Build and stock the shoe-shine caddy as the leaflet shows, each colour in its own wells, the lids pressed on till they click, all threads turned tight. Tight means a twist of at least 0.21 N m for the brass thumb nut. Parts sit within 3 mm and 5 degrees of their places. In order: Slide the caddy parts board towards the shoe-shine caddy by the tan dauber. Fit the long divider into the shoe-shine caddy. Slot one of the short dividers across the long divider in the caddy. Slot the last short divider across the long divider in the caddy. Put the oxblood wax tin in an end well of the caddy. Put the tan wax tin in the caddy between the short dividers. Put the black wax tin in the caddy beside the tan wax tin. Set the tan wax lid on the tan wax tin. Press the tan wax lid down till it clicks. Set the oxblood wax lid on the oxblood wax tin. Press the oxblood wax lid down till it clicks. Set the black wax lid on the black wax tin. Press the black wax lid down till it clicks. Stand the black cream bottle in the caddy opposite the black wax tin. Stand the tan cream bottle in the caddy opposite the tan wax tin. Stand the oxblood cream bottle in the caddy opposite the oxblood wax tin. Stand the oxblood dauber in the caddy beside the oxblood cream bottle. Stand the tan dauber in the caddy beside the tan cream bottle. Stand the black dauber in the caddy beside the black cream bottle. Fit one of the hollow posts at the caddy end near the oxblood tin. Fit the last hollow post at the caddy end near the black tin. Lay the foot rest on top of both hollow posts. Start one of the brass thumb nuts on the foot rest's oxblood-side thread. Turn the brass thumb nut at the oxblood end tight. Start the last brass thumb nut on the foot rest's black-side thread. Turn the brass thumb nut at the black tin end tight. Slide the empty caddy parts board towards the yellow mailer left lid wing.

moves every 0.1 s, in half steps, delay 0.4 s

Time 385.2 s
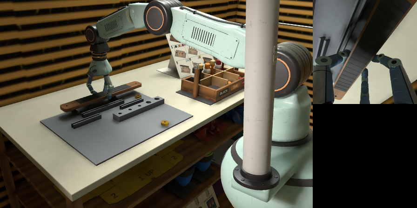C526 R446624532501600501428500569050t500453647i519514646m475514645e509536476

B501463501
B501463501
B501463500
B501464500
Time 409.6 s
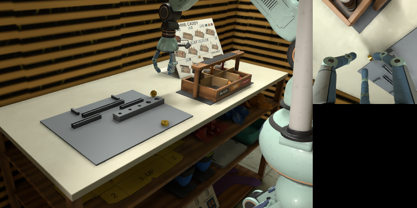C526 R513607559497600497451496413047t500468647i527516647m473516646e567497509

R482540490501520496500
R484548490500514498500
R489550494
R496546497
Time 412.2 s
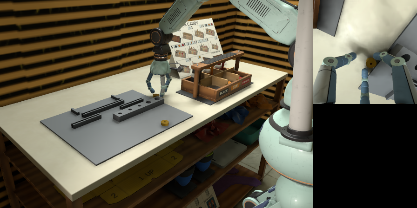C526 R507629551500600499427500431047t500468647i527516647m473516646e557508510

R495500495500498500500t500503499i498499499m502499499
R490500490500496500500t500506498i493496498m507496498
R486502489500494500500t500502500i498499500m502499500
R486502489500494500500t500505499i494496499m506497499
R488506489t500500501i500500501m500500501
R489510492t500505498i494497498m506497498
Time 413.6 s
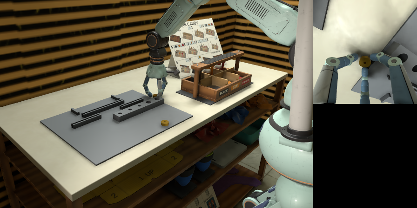C526 R503632547500600499430500428036t500473647i522510646m477513646e554510509

Rt500506500i494499500m504497500
Rt500505500i494498500m504498500
Rt500501500i497500500m504498500
Rt500503498i496498498m504498498
Rt500508496i491495495m509495495
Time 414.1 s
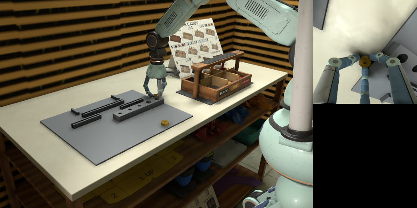C526 R503632547500600499430500428029t500478647i520510647m480512646e554510509

R500500500t500512494i486492492m514492492
hold
hold
Rt500510496
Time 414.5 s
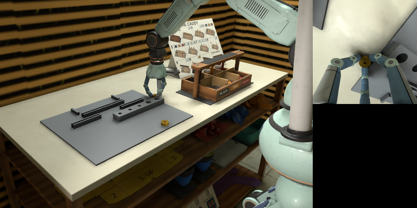C526 R503632547500600499430500428025t500480647i518510647m481511647e554510508

hold
hold
R500492500
R500484500
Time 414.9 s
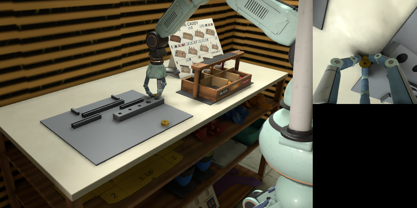C526 R503632547500600500430500428023t500481646i517509646m482511646e554510508

R500480500
R500482500
R500482500
R500482500
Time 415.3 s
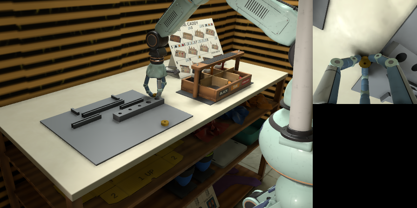C526 R503631547500600500430500428023t500481646i517509646m482511646e554510508

hold
hold
R500500500
hold
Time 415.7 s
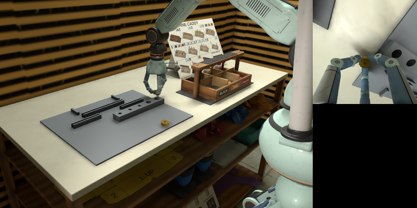C526 R503627547500600500430500428023t500481646i517509646m482511646e555507507

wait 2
R502482500
R504462501500498500500
R509444504500496500500
R516432510500494500500
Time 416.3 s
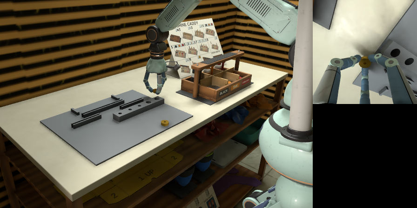C526 R503626547500600500430500428023t500481646i517509646m482511646e556507507

R529422518500492500500
R543418527500488500500
R560426537498488500500
R573436544498488500500
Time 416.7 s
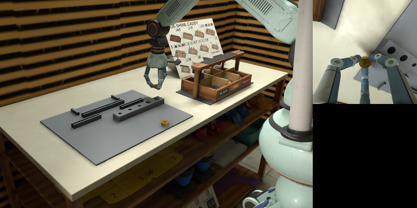C526 R504619547500600500431500427023t500481646i517509646m482511646e558502506

R578450549500488500500
R585460554500488498500
R587470555500490498500
R589476555500490498500
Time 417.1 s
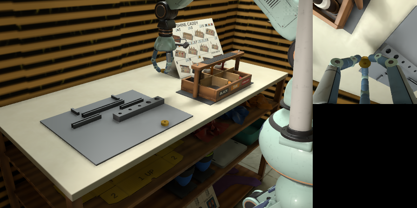C526 R513602553500600499437499422023t500481646i517508646m482511646e568492504

R591484555500488500500
R588488557500488500500
R590492557500488498500
R591494555500490498500
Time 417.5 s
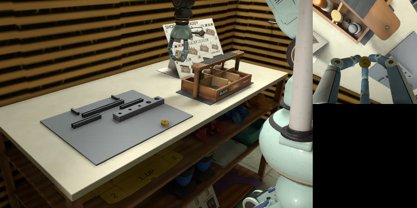C526 R531592565500600499444499417023t500481646i517508646m482511646e578486506

R591494555500490498500
R590494557502488500500
R590496557502488500500
R592496558500488498500
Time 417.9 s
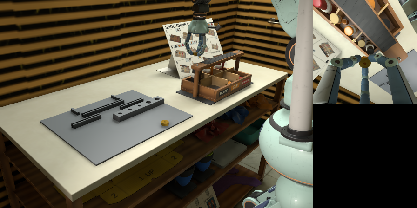C526 R551590577500600499452499412023t500481646i517508646m482511646e586485510

R590494557500488498500i486494493m513491493
R590494557500490498500
R589496555500490498500
R583496552500490500500
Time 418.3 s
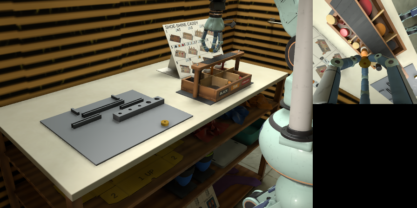C526 R569588588499600499459499409023t500481646i517508646m482511646e594486515

R574496546502490500500
R567500542502492498500
R552504533500494498500
R540510525500494500500
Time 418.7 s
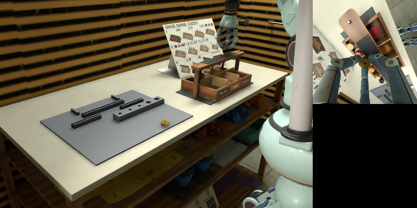C526 R592587602500600498468499405023t500481646i516509646m482510646e602491523

R525514517
R512514509
R505508503
hold
